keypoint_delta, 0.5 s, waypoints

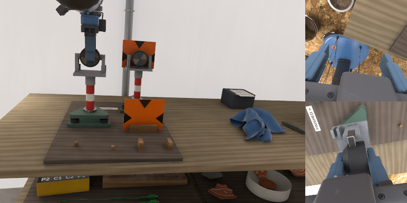R -189 106 774, 0 100 0, 18 0 -98, 40. L -422 123 534, 0 100 0, 92 0 38, 94. Base. Camera 348, 2 30 95, 100 -8 0

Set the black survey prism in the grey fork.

R500514500498500515503500487 L500500500 B500500500
